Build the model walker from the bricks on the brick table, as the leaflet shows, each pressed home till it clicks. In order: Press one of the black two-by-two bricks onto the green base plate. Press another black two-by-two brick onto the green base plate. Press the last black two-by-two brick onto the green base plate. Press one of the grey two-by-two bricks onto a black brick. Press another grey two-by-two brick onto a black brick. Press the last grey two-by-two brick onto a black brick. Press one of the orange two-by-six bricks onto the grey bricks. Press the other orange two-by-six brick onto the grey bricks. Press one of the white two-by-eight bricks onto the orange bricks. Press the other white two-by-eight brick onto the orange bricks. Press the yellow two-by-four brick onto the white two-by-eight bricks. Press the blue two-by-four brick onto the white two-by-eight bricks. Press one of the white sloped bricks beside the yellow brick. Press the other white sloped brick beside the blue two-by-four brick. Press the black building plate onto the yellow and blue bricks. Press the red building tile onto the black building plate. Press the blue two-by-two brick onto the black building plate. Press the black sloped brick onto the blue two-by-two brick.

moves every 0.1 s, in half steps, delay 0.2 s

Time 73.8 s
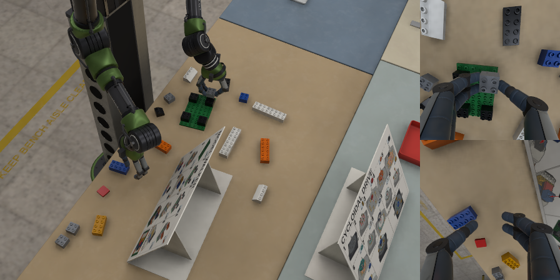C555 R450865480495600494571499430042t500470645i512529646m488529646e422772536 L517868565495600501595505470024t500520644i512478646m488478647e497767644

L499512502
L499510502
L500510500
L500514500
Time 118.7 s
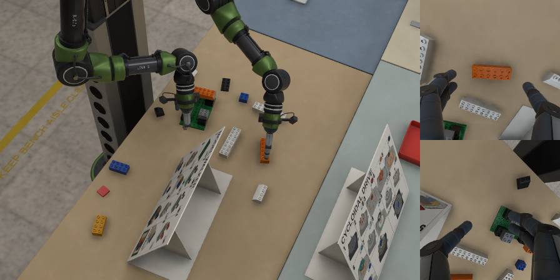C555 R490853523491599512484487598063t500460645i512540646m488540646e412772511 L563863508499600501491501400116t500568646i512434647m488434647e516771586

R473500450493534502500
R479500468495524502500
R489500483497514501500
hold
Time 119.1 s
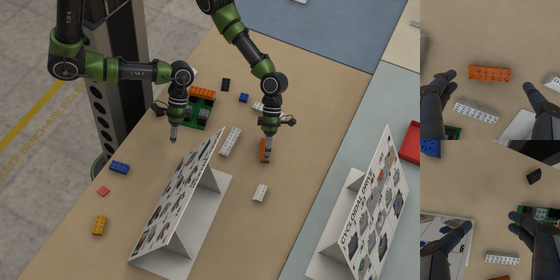C555 R484854511493599511514490599063t500460645i512540646m488540646e408771515 L563866507500600500492500400116t500568646i512434647m488434647e517771585

R498500499
hold
hold
hold
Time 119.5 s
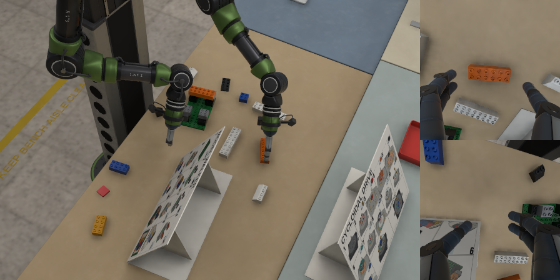C555 R483854508493599511520491598063t500460645i512540646m488540646e408771516 L563866507500600500492500400116t500568646i512434647m488434647e517771585

R499498502
R501498503
hold
R501498503
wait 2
L497518503
L495536502501500498500
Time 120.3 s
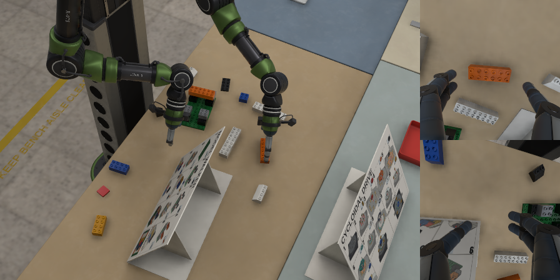C555 R483854508493599511520491598063t500460645i512540646m488540646e408771516 L563866507500600500492500400116t500568646i512434647m488434647e517771585

L494550504
L497550501
L499542504
L499530502
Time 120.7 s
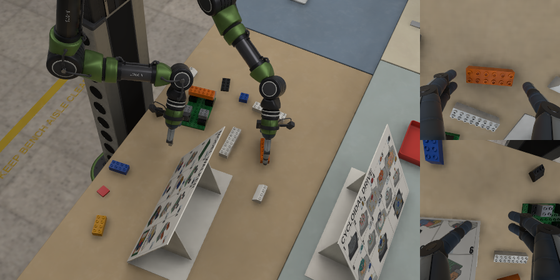C555 R483853509493599511520491598063t500460645i512540646m488540646e408771516 L563871507500600500492500400116t500568646i512434647m488434647e518770583

L499518504500498500500
hold
hold
hold
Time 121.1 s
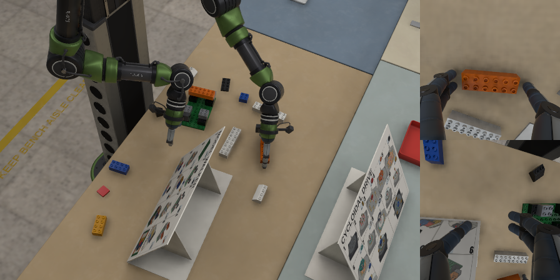C555 R483854508493599511520491598063t500460645i512540646m488540646e408771516 L563876507500600500493500400116t500568646i512434647m488434647e521768579

hold
R489500483498512499500 L498500499t500492500i500507500m500508500
R477500462496528499500 Lt500488500i500511500m500512500
R463500436492546499500 Lt500489500i500511500m500512500
R451498420490560499500 L499500502t500489500i500511500m500512500
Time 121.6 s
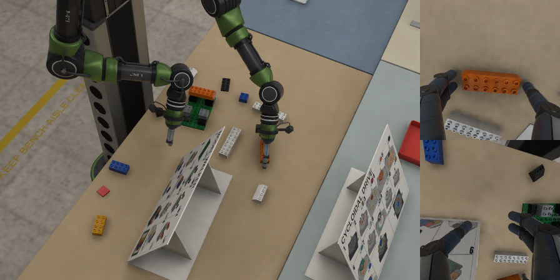C555 R483854508493599511521491597063t500460645i512540646m488540646e408771516 L563877508500600500493500400112t500566646i512436647m488436647e522768579

R446498412486568497500 Lt500489500i500511500m500512500
R444498411486570497500 L499496502t500499500i500499500m500501500
R451500420486562497500 L500478500t500486501i500509501m500511501
R458500431488552498500 L495458502500504500500t500471499i500520500m500521500
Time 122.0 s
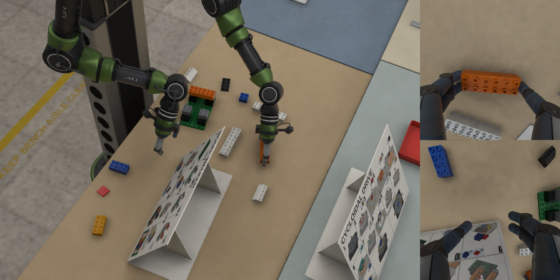C555 R476853496497600508548494587063t500460645i512540646m488540646e406770523 L563877507500600500493500400091t500555645i512447647m488447646e522768578

R469500449489538501500 L471444516502526501500t500461495i500529498m500531498
R476498464492528499500 L441440530506550500500i500529498
R486498480494516500500 L407446550510578501500t500462494i500531497m500533497
L384452561512596502500
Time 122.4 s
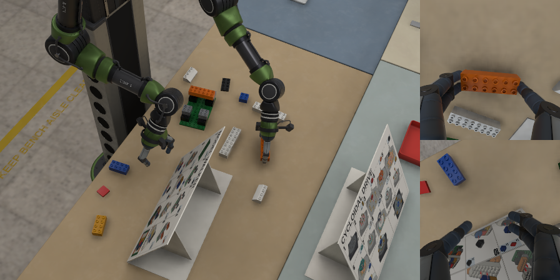C555 R469854484500600503573498568063t500460645i512540646m488540646e408770530 L562872508500600500490500401089t500553646i512447647m488447646e519770582

L370458571509604503500
L361460577509608503500
L360462581507608504500
L358464582504610506500
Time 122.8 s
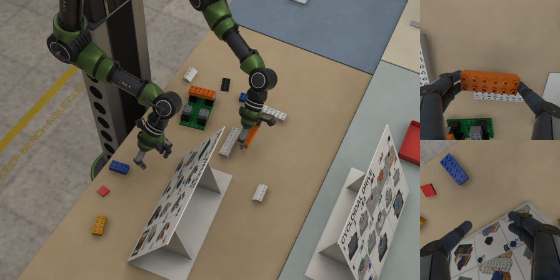C555 R468853481500600500578500563063t500460645i512540646m488540646e409770531 L546864516502600506446506416089t500553645i512447647m488447646e509773593

L359470583501610509500
L364474582499610510500
L377474576497604509500
L392476567495594509500
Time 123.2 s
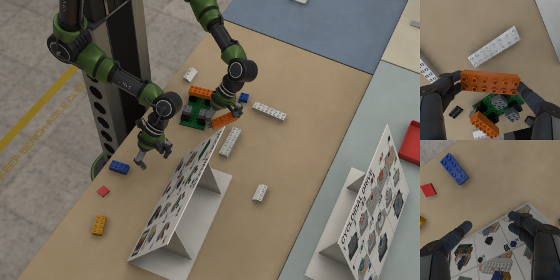C555 R468853481500600500578500563063t500460645i512540646m488540646e409770531 L523858529504600506408506462089t500553645i512447647m488447646e500775605

L416492554493576508500
L438510538495556509500
L462524523496534505500
L482528511499516504500
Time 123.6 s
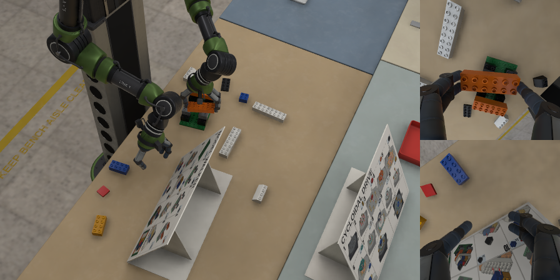C555 R468853481500600500578500563063t500460645i512540646m488540646e409770531 L505854540503600502401503515089t500553645i512447647m488447646e497774615

hold
L499510502
L499504502
hold
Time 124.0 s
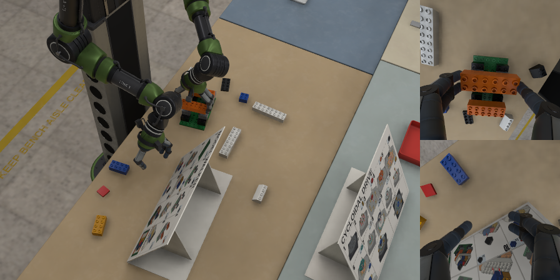C555 R468853481500600500578500563063t500460645i512540646m488540646e409770531 L500858543501600500404501530089t500553645i512447647m488447646e497774616

hold
hold
L500508500498500499500
L500516500
L501526503
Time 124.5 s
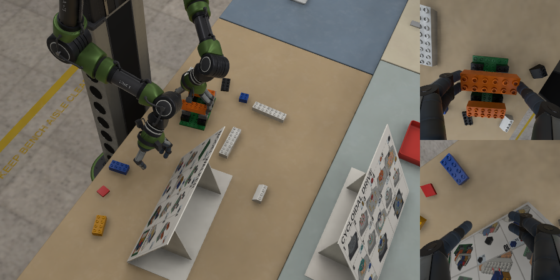C555 R468853481500600500578500563063t500460645i512540646m488540646e409770531 L500859543500600500404500529089t500553645i512447647m488447646e497774616

L499530502498500499500
L499526502
L500520500
L500512500
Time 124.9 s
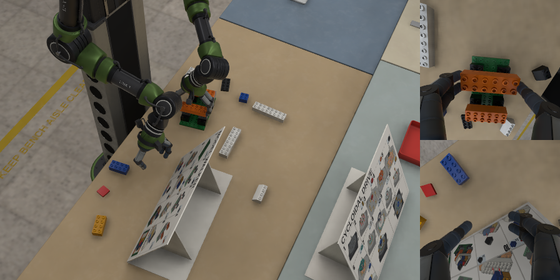C555 R468853481500600500578500563063t500460645i512540646m488540646e409770531 L500862543500600499404501529089t500553645i512447647m488447646e497774615

L500510500
L499506502
L499506502
hold
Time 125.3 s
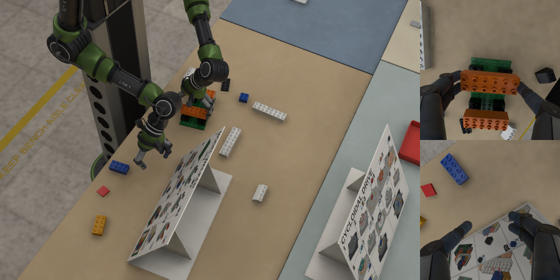C555 R468853481500600500578500563063t500460645i512540646m488540646e409770531 L500865542501600499404501529089t500553645i512447647m488447646e498774614

hold
L499502502t500471497i500523499m500525499
L499496502t500490500i500508500m500508500
L499486504t500501500i500499500m500499500
